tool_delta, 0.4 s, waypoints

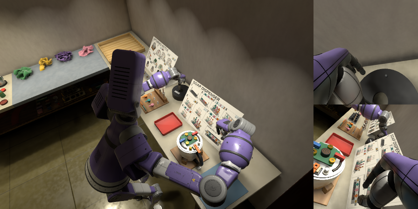R 243 890 559, 0 100 0, -32 0 95, 8, tips 15 31 124, 15 63 125, 7 43 74, -10 40 66. L 91 1074 1169, 0 100 0, -51 0 -86, 46, tips 15 -5 124, 15 -89 125, 7 -43 74, -10 -41 65. Base. Camera 1151, -8 74 67, 99 11 0

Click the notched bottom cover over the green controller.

R500500500500500500499t500500500i500500500m500500500r500500499 L501475528500500500499t500499500i500500500m499500500r500500500
